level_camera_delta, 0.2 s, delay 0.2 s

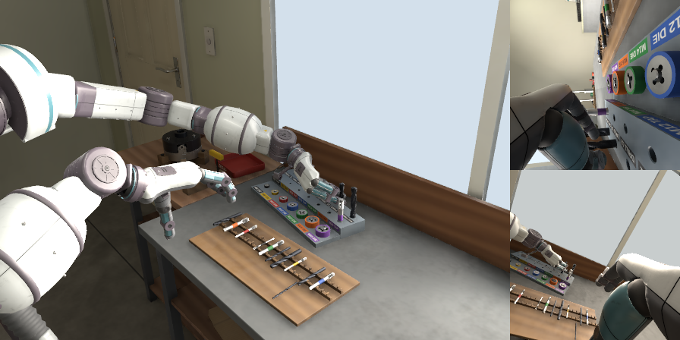R -145 508 857, 27 92 29, 83 -37 42, 119, tips 21 -14 152, 30 130 154, 6 130 154. L 217 714 1250, 84 50 -19, 13 16 98, 11, tips 21 -35 153, 24 -78 155, 9 -55 85. Base. Camera 790, -2 44 90, 100 5 0

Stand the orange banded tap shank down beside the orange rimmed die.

R500500500t500500500i500500500m500500500 L448477505500505523496t500497500i500500500m500500507 B500500500
